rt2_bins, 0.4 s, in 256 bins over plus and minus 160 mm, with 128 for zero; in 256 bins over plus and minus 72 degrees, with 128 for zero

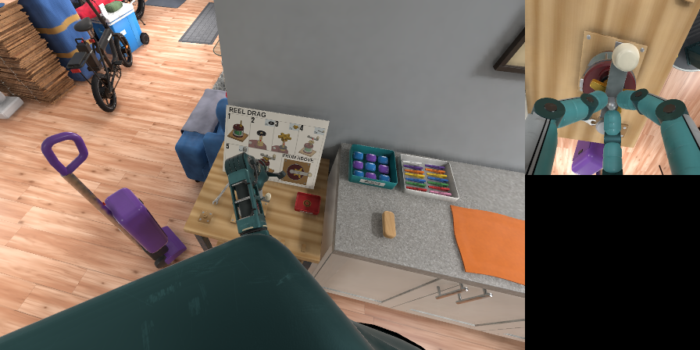R 214 495 159, -4 1 -100, -81 -58 3, 12, tips 0 -15 152, 12 7 153, -13 7 153. Base. Head 66 54. Camera 60 67 898, 24 54 -81, 91 -41 0

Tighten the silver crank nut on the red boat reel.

0 128 128 128 127 128 95 255 128 131 128 125 126 128 131 126 128 128 128 128 128 128
